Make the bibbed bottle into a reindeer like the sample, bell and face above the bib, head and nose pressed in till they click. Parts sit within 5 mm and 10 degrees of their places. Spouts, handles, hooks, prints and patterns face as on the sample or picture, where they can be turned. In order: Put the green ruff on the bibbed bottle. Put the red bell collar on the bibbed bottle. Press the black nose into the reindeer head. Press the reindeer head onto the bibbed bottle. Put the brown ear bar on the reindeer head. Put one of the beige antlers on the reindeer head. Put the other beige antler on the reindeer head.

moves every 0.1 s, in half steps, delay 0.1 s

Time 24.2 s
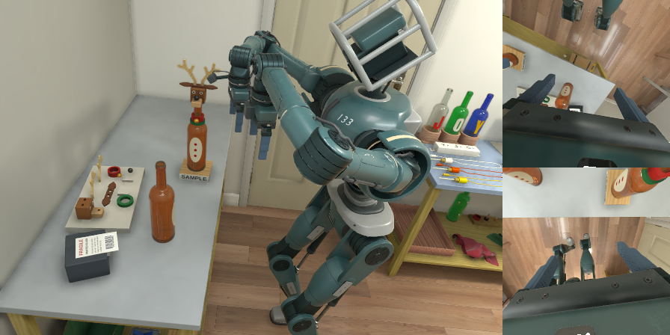C536 R506646519499600500482500598110e527602590 L523628457499600500519501402110e547587388

hold
L501498488500498500500
R503500501 L502496471500496500500
R504500500 L505502445500492500500
R506500499 L510516421500486500500
R507500501 L514528406500478500500
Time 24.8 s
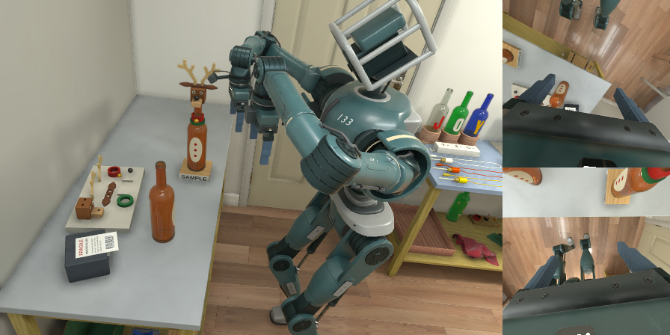C536 R507646519499600500482500598110e527602590 L524628449499600500524501403110e550588383

R510500502 L517534399500474500500e566532423
R511500504 L519536399499472498500e573532429
R512500503 L522536400499470498500e577536433
R512500503 L525536401499470498500e581538441
R514500502 L526534400498468501500
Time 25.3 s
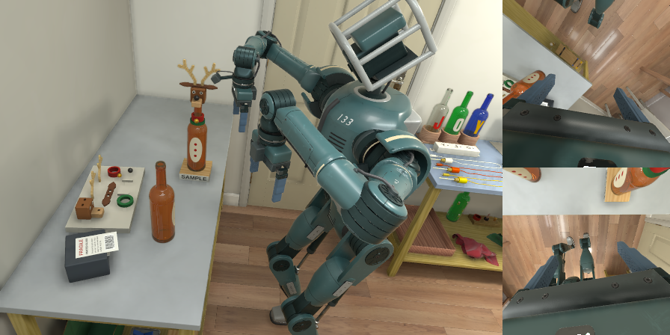C536 R510646519499600500482500598110e528602591 L529637423500600501546501411110e567597364

R514500502 L529532401498466501500
R514500502 L532530402500466500500
R512500503 L536528402499468498500
R512500503 L541526402499468498500
R512500503 L544522405497470499500
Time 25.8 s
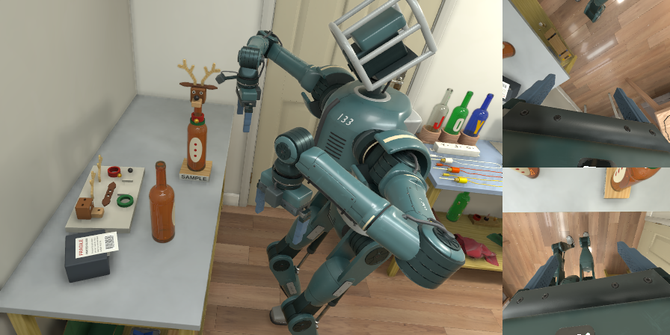C536 R514646520499600500482500598110e529602593 L539646395500600500573500431110e596610351

R512500501 L549520407498472501500
R510500502 L554514411500474500500
R510500502 L555508415500476500500
L550504431499482498500
R503500501 L540502448497488499500
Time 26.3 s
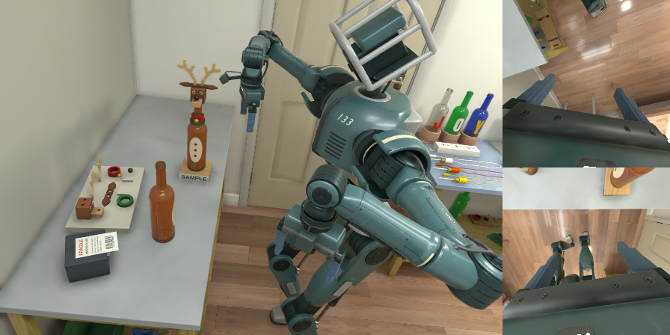C536 R516646521499600500482500598110e530602594 L552650373500600501586500449110e619619351

L524500471
L512498488500498500500
R500500500 L501498497500498500500
L498500501
hold
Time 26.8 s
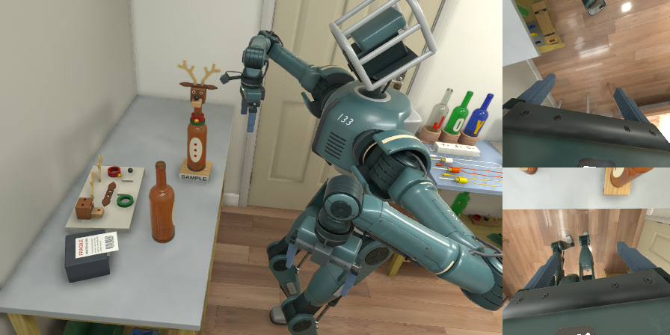C536 R516646521499600500482500598110e530602594 L556650369500600500588500452110e624620352

hold
L500500500
R500498500 L500498500
R500488500e500486500 L500488500e497494499
R500472500e500470500 L500472500e497476499
R500456500e500454500 L500456500e497458499
R500450500e500450500 L500450500e498450501
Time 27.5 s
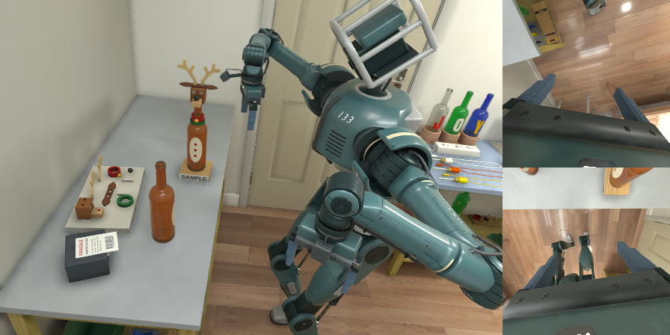C536 R516642521499600500482500598110e530597594 L555646369500600500588500452110e623615352

R500448500e500450500 L500448500e497450499
R500456500e500454500 L500456500e500452500
R500470500e500466500 L500470500e503464501
hold
hold
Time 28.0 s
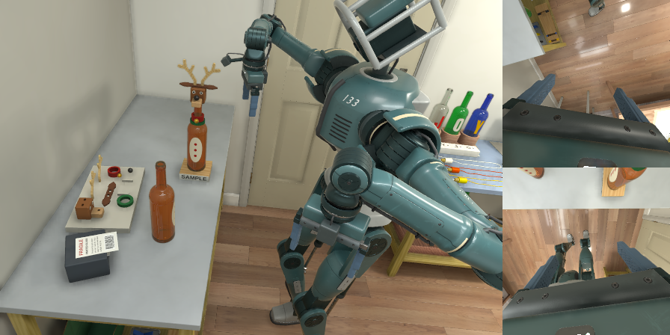C536 R516631521499600500482500598110e530587594 L555635369500600500588500452110e623606352

hold
L500498500
hold
B500500499
B502499494
B505497485
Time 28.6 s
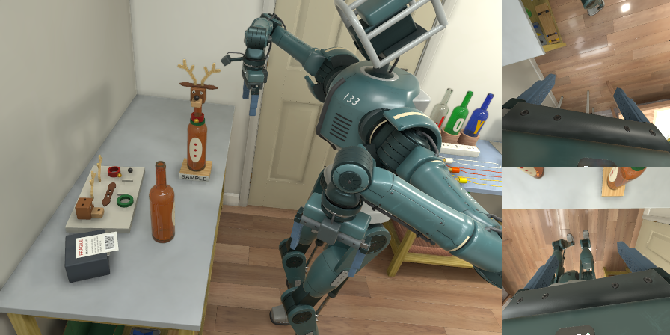C536 R516631521499600500482500598110e530587594 L555635369500600500587500452110e623606352

B508494475
B511491465
B513489456
B515488448
B518486440
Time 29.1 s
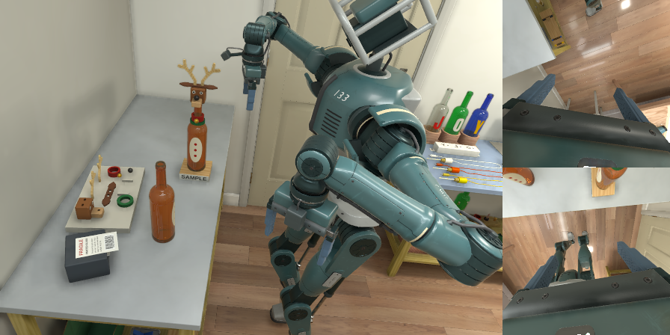C536 R515631532499600500491500600110e536587603 L539635377500600500582500443110e605606354

B520484433
B522482427
B523481423
B523480419
B524480417
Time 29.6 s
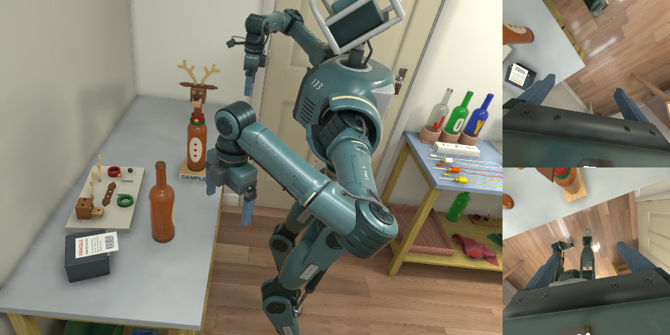C536 R518631563499600500519500598110e561587628 L499635408500600500564500423110e551606370

B524479415
B525479415
B525479416
B524480419
B523481421
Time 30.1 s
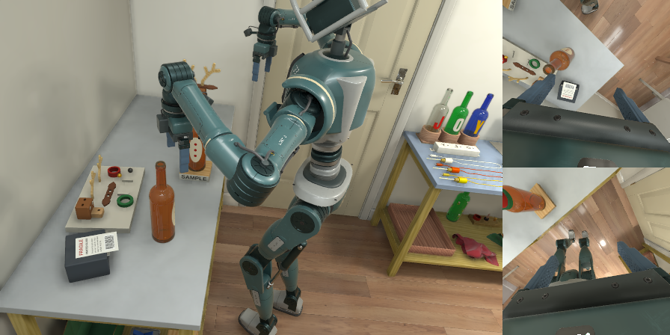C536 R530631593499600500545500589110e585587642 L469635448500600500540500408110e513606394

B521482426
B520484432
B518485438
B516487445
B514489453
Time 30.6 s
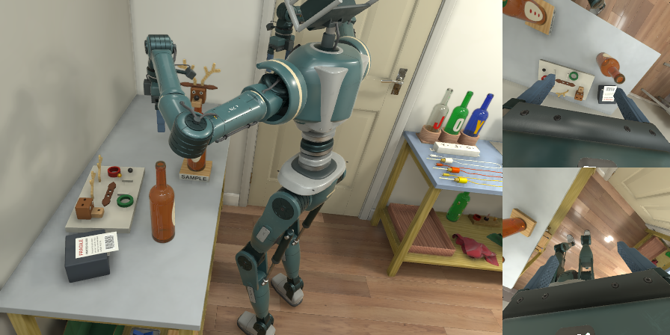C536 R548631616499600500566500575110e614587650 L452635493500600500515500401110e480606429

B512491462
B509494472
B505496482
B502498491
hold
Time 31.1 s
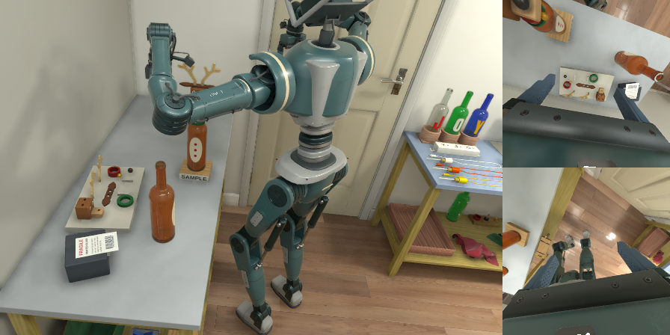C536 R559631626499600500575500566110e629587651 L448635516500600500503500400110e468606449

hold
hold
hold
hold
L486504498500496500500
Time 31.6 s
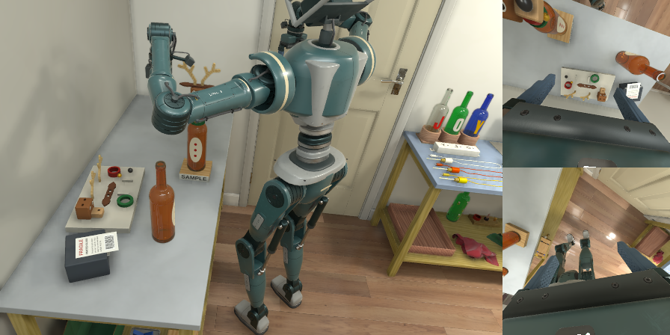C536 R559631626499600501576500565110e629587651 L448635516500600500502500400110e468606449

L467514495500490500500
L451538490500478500500
L442562485500466500495
L440580479500454500500
L443586478500448500495
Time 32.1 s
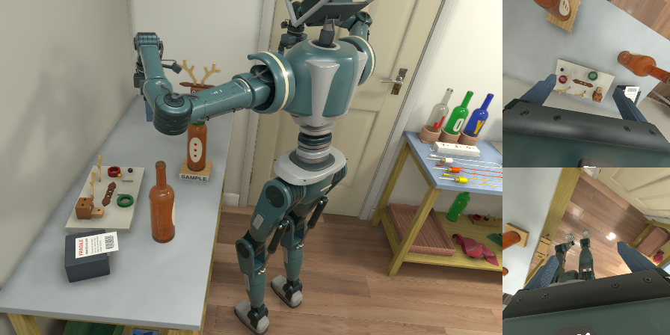C536 R559631626499600501576500565110e629587651 L438644514500600500521500402105e468606448

L448590473499442503500
L453594471499438503495
L457596469501436502500
L462596469501436502495
L465596468501436502500
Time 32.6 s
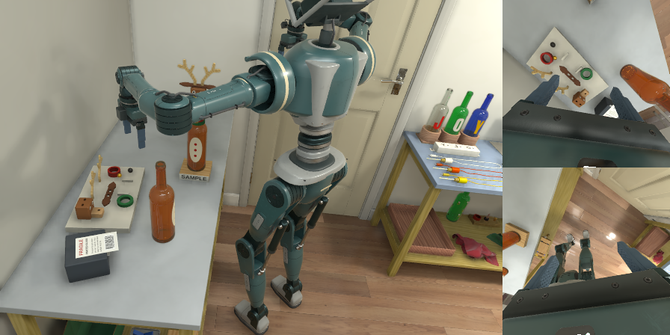C536 R559631626499600501576500565110e629587651 L425668507500600500568500427092e469606447

L469596466500438500495
L473598466500440500500
L476598467501444502495
L481596469499450503500
L487588471500458500495
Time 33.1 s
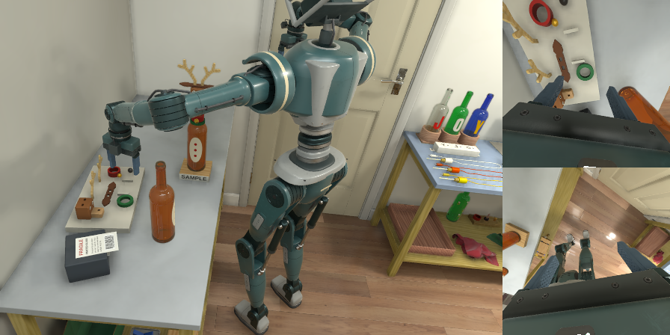C536 R559631626499600501576500565110e629587651 L418694498500600500596500473081e466606451

L493570479500470500500
L497550488501482502495
L500526496501492502500
hold
L498500501500500500500
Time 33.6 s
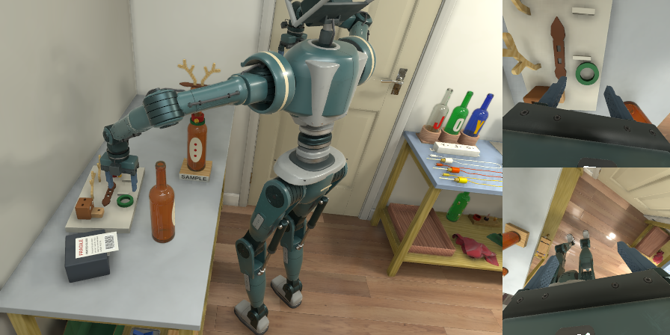C536 R559631626499600501576500565110e629587651 L416708494500600500600500492071e462607456

hold
hold
L503516501500502500497
L503536503500504500500
L503554503
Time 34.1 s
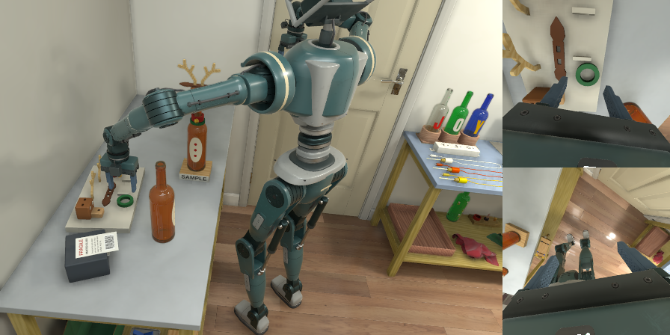C536 R559631626499600501576500565110e629587651 L416710494500600500600500492068e461608457

L503562501
L502554499
L500536500
L500516500
L500506500
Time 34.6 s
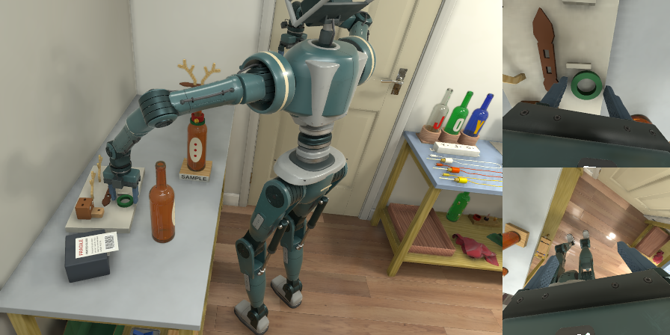C536 R559631626499600501576500565110e629587651 L416722495500600500600500491068e457612464

hold
L500500500500500500495
hold
L500498500500500500495
hold
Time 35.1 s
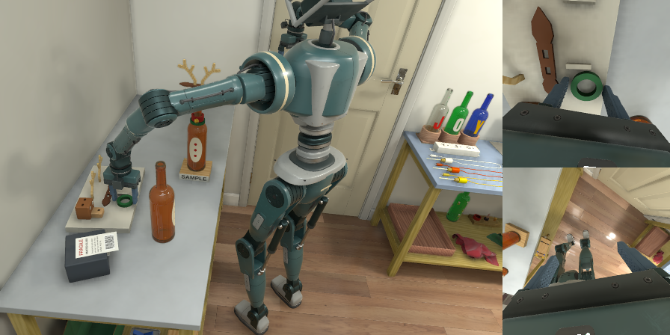C536 R559631626499600501576500565110e629587651 L416722495500600500600500491059e457612465

L500500500500500500495
hold
L500500500500500500495
hold
L500498500500500500495
L500480500
L502458499500502500500
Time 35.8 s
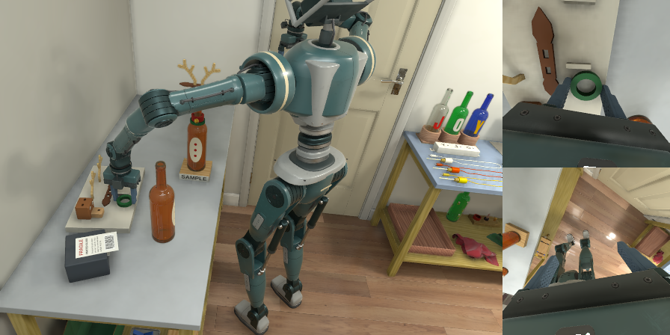C536 R559631626499600501576500565110e629587651 L416722495500600500600500491055e457612465

L506432493500510500500
L511412486500516500500
L516402482500522500500
L521400479499524498500
L524400476499528498500e559488442
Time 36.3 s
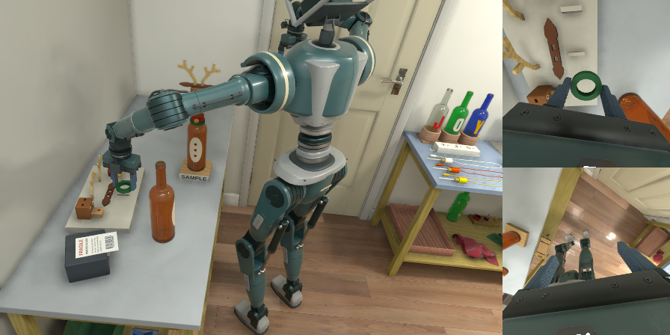C536 R559631626499600501576500565110e629587651 L419701492499600500598501478055e465606452

L525402473499530498500e563494445
L528402470500530500500e562498449
L529404467501532497500e559500455
L532404465501532497500
L536408464499532498500
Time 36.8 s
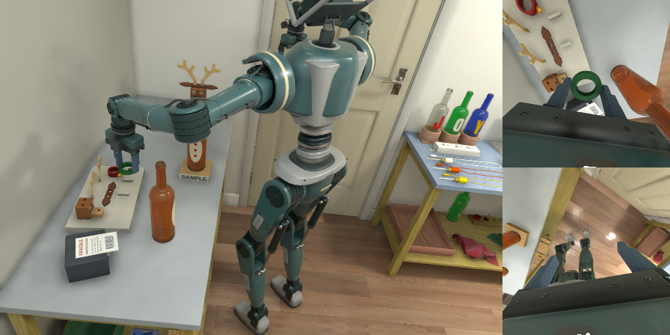C536 R559631626499600501576500565110e629587651 L426676484500600500588500453055e481605438

L539410460500532500500
L542412457499532498500
L545418450499530498500e561500474
L550426446499528498500e563506475
L555442442502524499500
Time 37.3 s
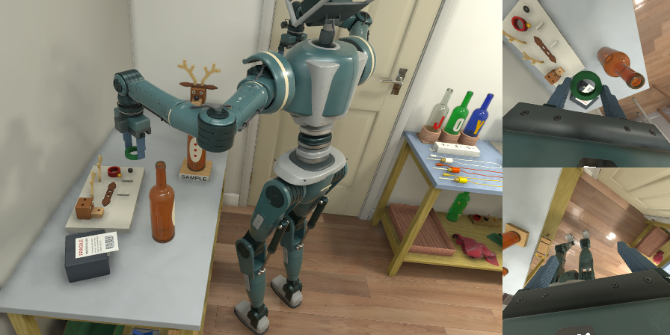C536 R559631626499600501576500565110e629587651 L439651471499600500571500429055e500604429

L556458439499520498500
L547480450499516498500
L534498464500510500500
L518506481
hold
